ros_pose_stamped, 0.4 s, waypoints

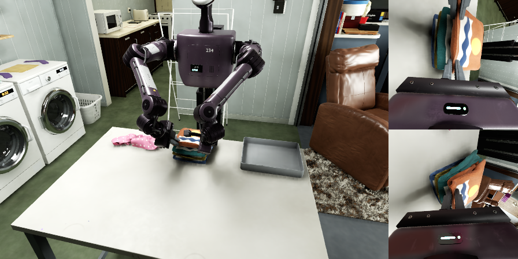R 484 -54 895, -59 35 -73, -77 3 63, 7. L 487 61 893, -60 -33 -73, -78 3 63, 7. Base. Camera 1385 239 1513, -84 -20 -51, -22 98 -1
right_pose: {position: {x: 0.4842, y: -0.0536, z: 0.8949}, orientation: {x: 0.605, y: -0.707, z: -0.348, w: 0.116}}
right_gripper: {position: 0.0073}
left_pose: {position: {x: 0.4874, y: 0.0608, z: 0.8931}, orientation: {x: 0.685, y: -0.627, z: -0.119, w: 0.351}}
left_gripper: {position: 0.0066}
base: {forward: 0.0000, left: 0.0000, turn_left: 0.000}

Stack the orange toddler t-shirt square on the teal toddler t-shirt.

right_pose: {position: {x: 0.4795, y: -0.0534, z: 0.8989}, orientation: {x: 0.606, y: -0.708, z: -0.345, w: 0.116}}
right_gripper: {position: 0.0243}
left_pose: {position: {x: 0.4825, y: 0.0611, z: 0.8978}, orientation: {x: 0.685, y: -0.627, z: -0.119, w: 0.351}}
left_gripper: {position: 0.0227}
base: {forward: 0.0001, left: 0.0000, turn_left: 0.000}
